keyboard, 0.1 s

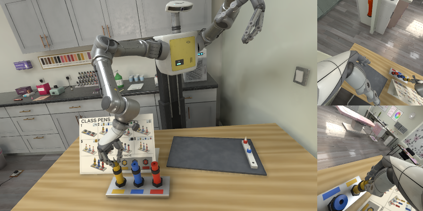R -239 450 503, 1 100 0, -90 1 -44, 10, tips 16 34 134, 26 59 136, 5 61 135, -12 46 60. L 252 6 603, -67 73 13, -52 -59 62, 104, tips 9 10 133, 25 -112 135, 6 -113 135, -11 -113 131. Base. Camera 593, -5 40 91, 99 12 0

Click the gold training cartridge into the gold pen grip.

R> z3 thumb 0 -2 0 middle 0 1 0
